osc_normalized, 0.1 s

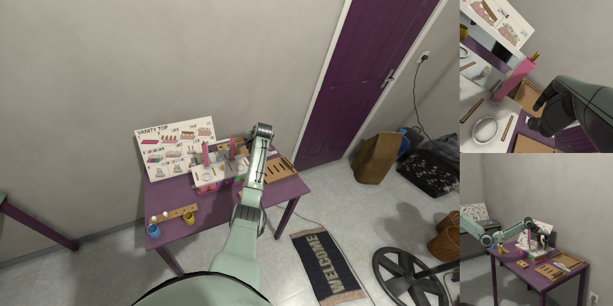R 706 -409 170, 7 -13 -99, 98 -17 9, 7, tips 19 38 148, 21 75 150, 7 52 90, -14 48 80. Base. Head -23 44. Camera 102 -33 805, 67 -29 -69, -40 -92 0

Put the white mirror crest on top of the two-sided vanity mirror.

[0.000, 0.000, 0.000, 0.000, 0.000, 0.000, 0.88, 0.000, 0.000, 0.000, 0.000, 0.000, 0.000, 0.000, 0.000, 0.000, 0.000, 0.000, 0.000, 0.108, 0.000, 0.000, 0.000, 0.000]
